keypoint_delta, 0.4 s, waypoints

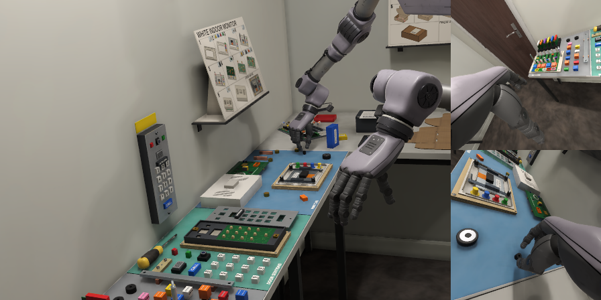R 236 675 2060, -1 100 -1, -84 -1 -54, 11, tips 15 28 125, 22 64 126, 5 43 74, -11 40 66, -27 38 59. L 204 423 908, 0 100 0, 93 0 36, 96, tips 15 12 123, 26 -105 124, 5 -106 125, -16 -106 122, -40 -102 103. Base. Camera 706, -3 30 95, 99 11 0

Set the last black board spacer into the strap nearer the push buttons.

R500517500501501501501501501t500499500i500501500m500500499r500500499l500500500 L500500500 B500500500
